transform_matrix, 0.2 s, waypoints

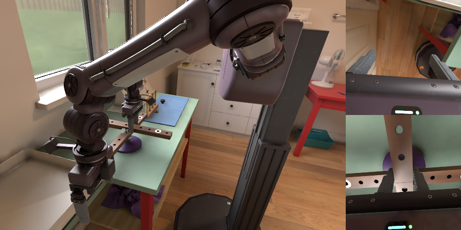R 480 45 105, 0 0 -100, 9 100 0, 36. L 424 464 155, 0 0 -100, 0 -100 0, 110. Base. Camera 212 782 568, 11 -89 -45, -98 -16 7
right matrix: -0.996 0.092 0.001 0.480 0.092 0.996 -0.002 0.045 -0.001 -0.002 -1.000 0.105; gripper: 0.036
left matrix: 1.000 0.000 -0.002 0.424 0.000 -1.000 -0.003 0.464 -0.002 0.003 -1.000 0.155; gripper: 0.110
base: 0.000 0.000 0.000

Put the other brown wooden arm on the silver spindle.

right matrix: -0.996 0.093 0.005 0.480 0.093 0.996 0.000 0.044 -0.005 0.000 -1.000 0.090; gripper: 0.026
left matrix: 1.000 0.000 -0.003 0.424 0.000 -1.000 -0.002 0.463 -0.003 0.002 -1.000 0.155
